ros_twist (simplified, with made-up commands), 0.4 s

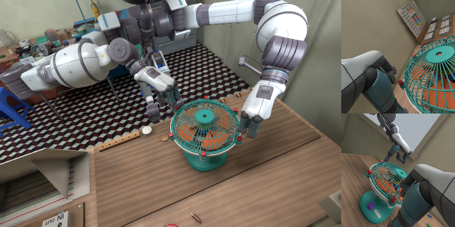R 713 -73 1012, 26 13 -96, 85 44 29, 44, tips 22 -13 152, 30 52 80, 8 49 80. L 924 79 1004, 18 -21 -96, -61 74 -28, 44, tips 22 14 152, 30 -52 79, 7 -50 80. Base. Camera 1143 -180 1454, -67 14 -73, 34 93 -13

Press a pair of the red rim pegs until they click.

right_twist: {linear: {x: -0.001, y: 0.000, z: -0.011}, angular: {x: 0.00, y: 0.00, z: 0.00}}
right_gripper: {position: 0.044}
right_thumb: {thumb_x: 0.000, thumb_y: 0.000, thumb_z: 0.000}
right_index: {index_x: 0.000, index_y: 0.000, index_z: 0.000}
right_middle: {middle_x: 0.000, middle_y: 0.000, middle_z: 0.000}
left_twist: {linear: {x: 0.009, y: -0.016, z: -0.024}, angular: {x: 0.00, y: 0.00, z: 0.00}}
left_gripper: {position: 0.044}
left_thumb: {thumb_x: 0.000, thumb_y: 0.000, thumb_z: 0.000}
left_index: {index_x: 0.000, index_y: 0.000, index_z: 0.000}
left_middle: {middle_x: 0.000, middle_y: 0.000, middle_z: 0.000}
cmd_vel: {linear: {x: 0.000, y: 0.000}, angular: {z: 0.000}}
